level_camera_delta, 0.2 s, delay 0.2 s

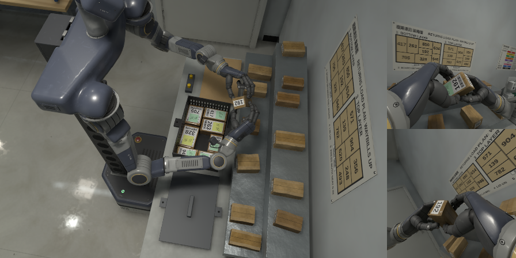R 200 1002 640, 5 -3 100, 87 -49 -6, 45, tips 15 16 124, 23 76 125, 6 76 125, -10 43 56, -22 42 51. L 191 986 675, 22 47 -85, -86 51 6, 45, tips 15 -17 124, 24 -77 126, 6 -77 125, -9 -41 59, -21 -40 54. Base. Camera 1312, 0 88 47, 100 0 0

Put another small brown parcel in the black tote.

R500500500500500500509t500495500i500504500m500505500r500500500l501500500 L499500500500500500485t500489498i500506500m500507499r499498497l500498497 B500500500
